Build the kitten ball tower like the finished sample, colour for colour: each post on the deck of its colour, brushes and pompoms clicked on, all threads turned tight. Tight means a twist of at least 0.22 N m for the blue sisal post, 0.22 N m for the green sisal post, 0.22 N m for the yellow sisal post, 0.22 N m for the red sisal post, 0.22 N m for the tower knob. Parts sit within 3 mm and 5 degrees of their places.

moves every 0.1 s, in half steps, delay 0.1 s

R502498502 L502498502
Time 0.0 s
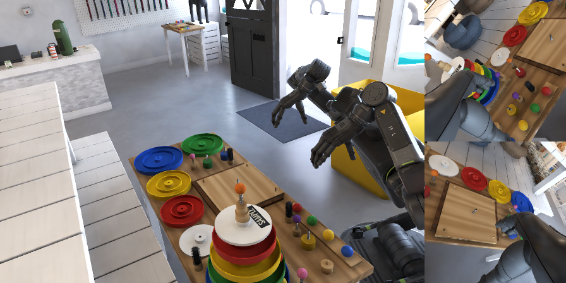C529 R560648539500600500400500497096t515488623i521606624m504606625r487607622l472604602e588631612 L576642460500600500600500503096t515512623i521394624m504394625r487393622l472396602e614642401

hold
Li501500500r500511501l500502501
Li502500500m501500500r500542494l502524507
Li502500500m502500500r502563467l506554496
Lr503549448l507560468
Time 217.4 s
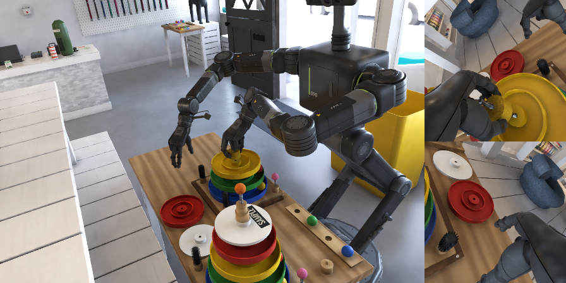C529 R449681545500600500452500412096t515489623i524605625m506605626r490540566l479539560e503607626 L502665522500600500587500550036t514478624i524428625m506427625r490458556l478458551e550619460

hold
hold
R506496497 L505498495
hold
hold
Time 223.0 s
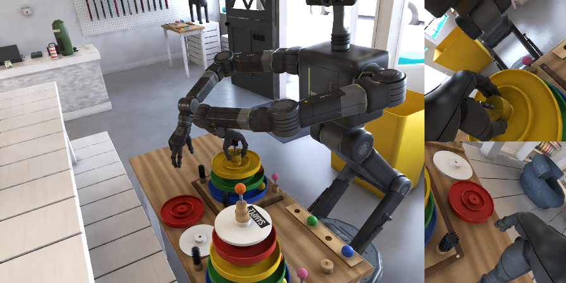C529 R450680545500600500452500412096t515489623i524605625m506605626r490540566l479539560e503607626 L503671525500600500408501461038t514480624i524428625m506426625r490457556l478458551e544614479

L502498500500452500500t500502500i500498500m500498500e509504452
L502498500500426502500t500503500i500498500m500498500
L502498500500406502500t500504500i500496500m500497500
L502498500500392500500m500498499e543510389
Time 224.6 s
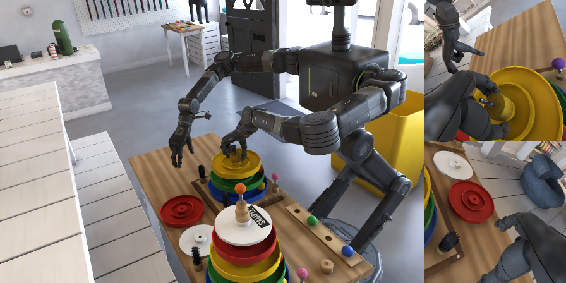C529 R450680545500600500452500412096t515489623i524605625m506605626r490540566l479539560e503606626 L503671525501600500588499452048t515485624i524422625m507422625r490458563l478461559e557610443

L500496500500390500500r500500502l501500501
L500496500500388500500
L500498500498394500500r500501501e462524590
L502498502498408500500
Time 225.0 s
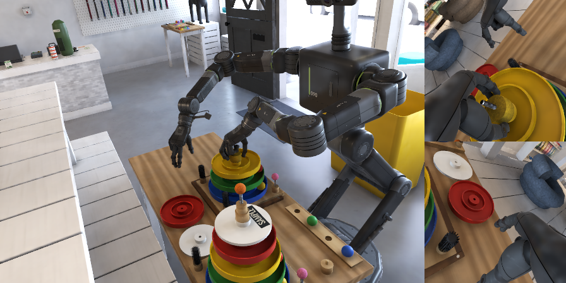C529 R450680545500600500452500412096t515489623i524605625m506605626r490540566l479539560e503606626 L503670525500600501597500525048t515485624i524422625m507422625r490458565l479461560e550617457

L504498499498430500500r500501501
L504500499498458498500
L504498497498482498500
hold
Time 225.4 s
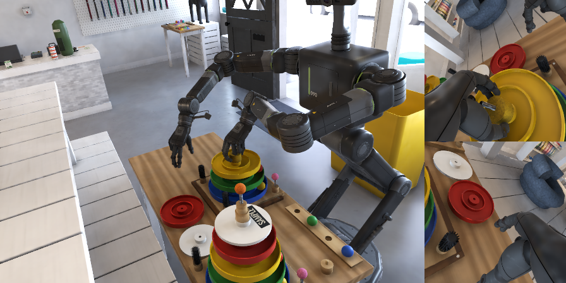C529 R450680545500600500452500412096t515489623i524605625m506605626r490540566l479539560e503606626 L503670525500600500578500563048t515485624i524422625m507422625r490460566l479461560e548619466

L504498499500500500500
hold
Lt500497500i500503500m500502500
L502500500500502500500t500495500i500505500m500504500
L502498498500504500500m500504500
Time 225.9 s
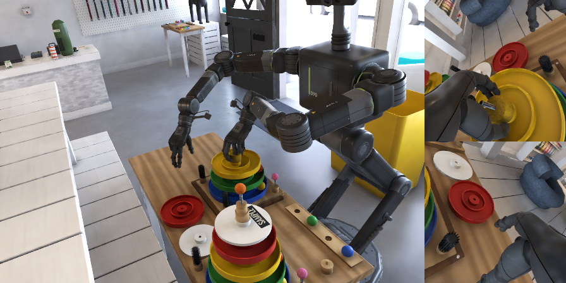C529 R450680545500600500452500412096t515489623i524605625m506605626r490540566l479539560e503606626 L503670525500600500577500563047t515484624i524422625m507422625r490460566l479461560e548619466

L502498498500504500500t500499500i500505500m500504500
L502498498500506500500t500501500i500505500m500504500
L502498500500520500500i500505500m500501500e501488486
L502498500500538500500t500492499i499502500m500502500l500500499
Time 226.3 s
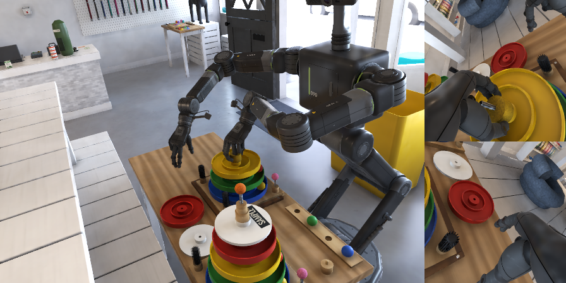C529 R450680545500600500452500412096t515489623i524605625m506605626r490540566l479539560e503606626 L503671525500600499580500560041t515483624i524429625m507427625r490460566l479461560e548618464

L504498501500564500500t501483497i499504499m500505499r500500497l500500497
L504498499502586500500t501478495i499508498m499508497e526476428
L502498500502604500500t501480496r500500497l501500497
L502496500502608500500t501480496i499511498m500510497r500500497l501499498
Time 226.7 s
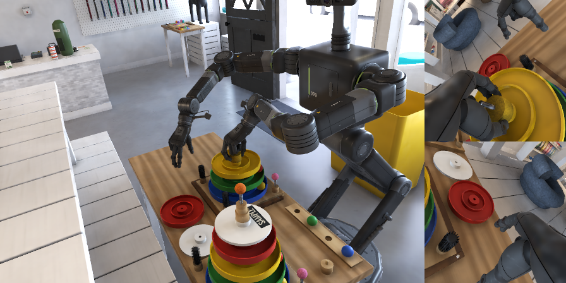C529 R450680545500600500452500412096t515489623i524605625m506605626r490540566l479539560e503606626 L503671525500600499597500524037t516480624i524428625m506427625r490460563l479461557e551615456

L502496500502606502500l501499498e533472437
L504498499502600500500r500500497l500500498e522452455
L504498499502590500500
L502498500502578500500t500480495r500499497l500500498
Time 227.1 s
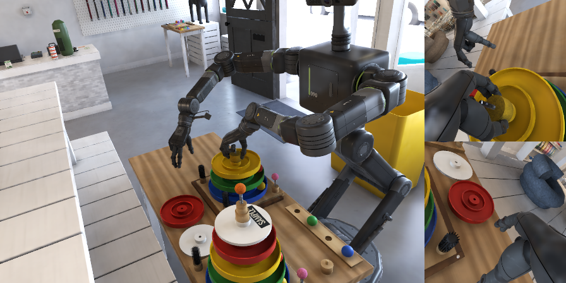C529 R450680545500600500452500412096t515489623i524605625m506605626r490540566l479539560e503607626 L503671525500600499584500445037t516480624i524428626m506427625r491460560l479460554e558606442

L502498500500572500500
L502498498500572500500
L502496500500572500500r499499498l500499498e494538513
L502496500500574500500e494560521
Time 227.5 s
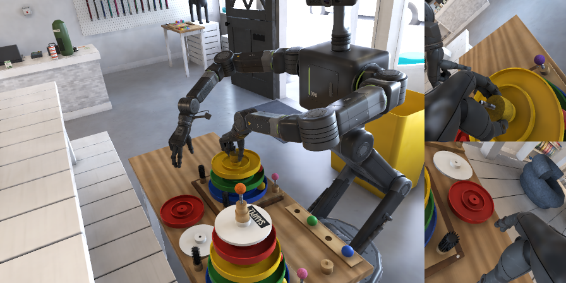C529 R450680545500600500452500412096t515489623i524605625m506605626r490540566l479539560e503607626 L503671525500600500552500414037t515480624i524429626m506427625r491459558l479460553e558606441

L502498500500580500500
L502498498500592500500
L502498498500604500500
L502498500500610500500
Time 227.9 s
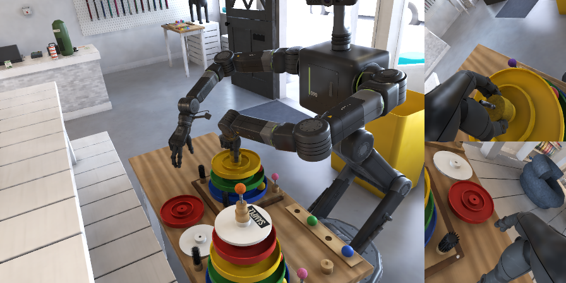C529 R450680545500600500452500412096t515489623i524605625m506605626r490540566l479539560e503606626 L503671525500600500489500401037t515479624i524428626m506427625r490458556l478459551e553617452

L502498500498612500500e453488612
L502498500498608502500
L502496500498600502500
L502496498498576500500
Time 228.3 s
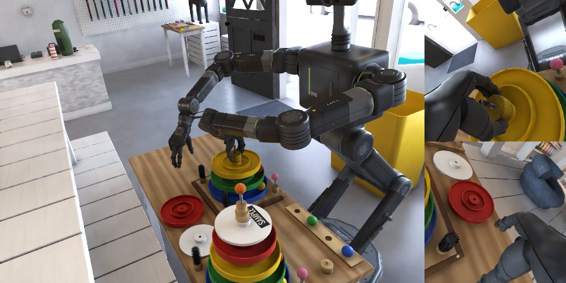C529 R450680545500600500452500412096t515489623i524605625m506605626r490540566l479539560e503606626 L503671526500600502424501435036t515479624i524428626m506428625r490458556l478459551e545616474

L502496498496550501500
L502496498496526503500
hold
hold
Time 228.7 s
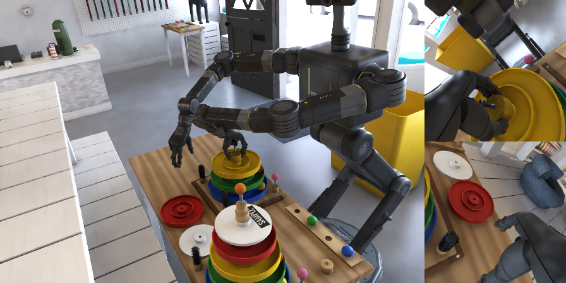C529 R450680545500600500452500412096t515489623i524605625m506605626r490540566l479539560e503606626 L503671526501600501408501461036t515479624i525428626m506428625r490458556l478459551e544615481

L502496500498500500500
hold
hold
Lt501483497m500509498r500499500l500499500
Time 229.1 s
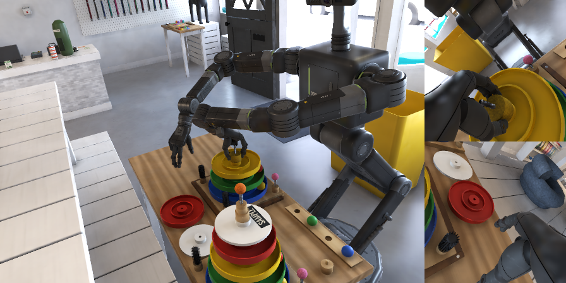C529 R450680545500600500452500412096t515489623i524605625m506605626r490540566l479539560e503606626 L503671526501600501408501462036t515479624i525428626m506428625r490458556l478459551e544614482

L502496498498494502500t500492499i499505499m500504499
L502498498500480502500t500501500i500499500m500500499r500501500l500501500
L502498498500462502500i500499500m500499500r500501500l500501500e505500458
L502498498500436500500t500501500i500498500m500498500
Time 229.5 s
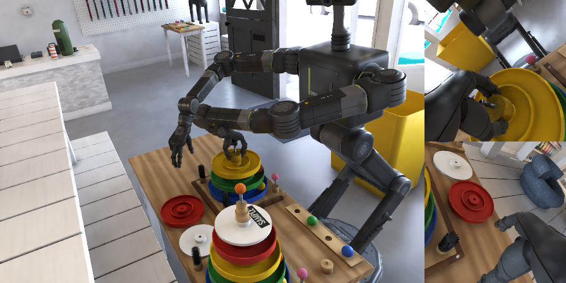C529 R450680545500600500452500412096t515489623i524605625m506605626r490540566l479539560e503606626 L503671526500600500413500450039t515481624i525427626m506427625r490459556l478459551e544615477

L504498497500414500500t501502500i500498500m500498500
L504498497500398500500t501504500i500497500m500496500e535516392
L504498497500392500500t500504500i499495500r500502502l500500503
L504498499500390500500t500502500r500501506l501501503e545496400
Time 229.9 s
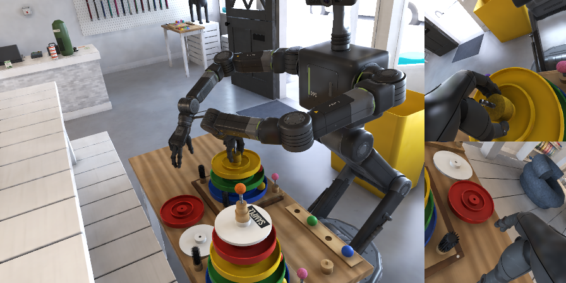C529 R450680545500600500452500412096t515489623i524605625m506605626r490540566l479539560e503606626 L503671525500600499462499407047t515484624i525423626m506423625r490459557l478459552e550617457

L504498501502390502500i499498499r500501505l501501506
L504496501502400502500i500500499l501501504
L504498499502412502500i500501500r500499504l501501504
L504498499502420500500l500500502
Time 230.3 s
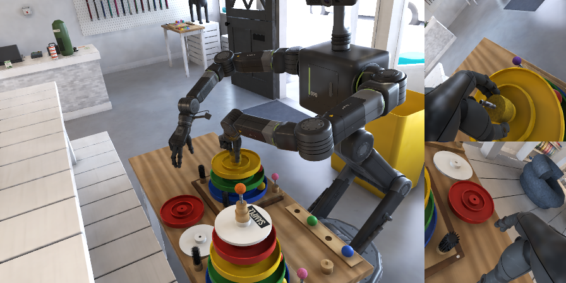C529 R450680545500600500452500412096t515489623i524605625m506605626r490540566l479539560e503606626 L503671525500600499525499403049t515485624i524421625m506422625r490460562l479461557e557614445

L504498501502424500500r500499503l500500502e509488484
L502498500500424500500r500500502e507516495
L502500500500420500500
L500496498500410500500
